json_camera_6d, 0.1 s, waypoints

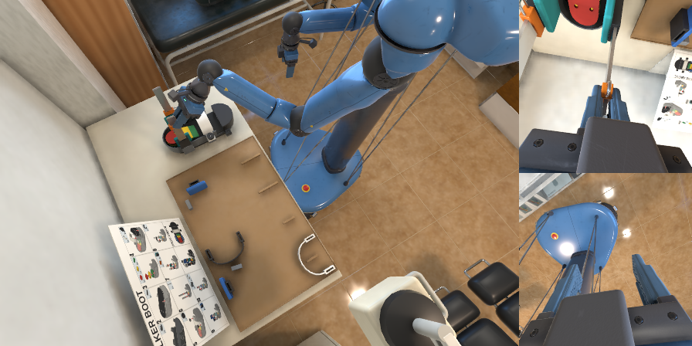R 117 -445 1241, 1 34 94, -18 -92 34, 72. L -280 -170 997, -60 56 57, 48 83 -31, 13. Base. Camera 1121, -1 -34 -94
{"right": {"position": [0.117, -0.445, 1.241], "rotation": [-0.984, 0.171, -0.051, -0.178, -0.925, 0.337], "gripper": 0.072}, "left": {"position": [-0.280, -0.170, 0.997], "rotation": [0.641, -0.087, 0.763, 0.476, 0.825, -0.305], "gripper": 0.013}, "base": [0.000, 0.000, 0.000]}

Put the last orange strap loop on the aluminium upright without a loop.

{"right": {"position": [0.116, -0.445, 1.241], "rotation": [-0.984, 0.172, -0.050, -0.179, -0.925, 0.336], "gripper": 0.072}, "left": {"position": [-0.280, -0.166, 1.009], "rotation": [0.641, -0.087, 0.762, 0.475, 0.826, -0.305], "gripper": 0.000}, "base": [0.000, 0.000, 0.000]}
